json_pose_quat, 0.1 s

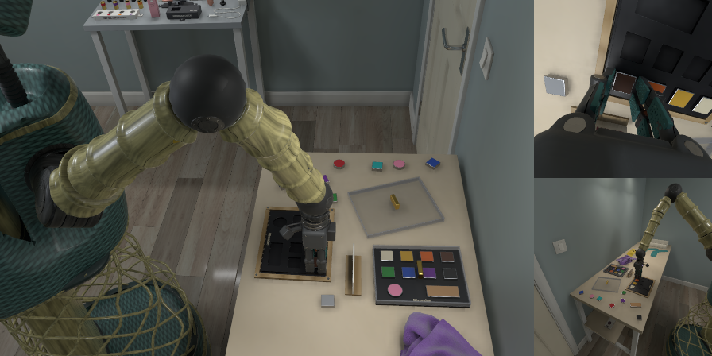R 551 -444 31, 0 0 -100, 59 81 0, 36. Base. Camera 132 -1164 1136, 29 66 -69, 88 -47 -9
{"arm": {"position": [0.551, -0.444, 0.031], "rotation": [0.002, -0.309, -0.951, 0.001], "gripper": 0.036}, "base": [0.000, 0.000, 0.000]}

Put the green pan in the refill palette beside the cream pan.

{"arm": {"position": [0.553, -0.442, 0.043], "gripper": 0.039}}
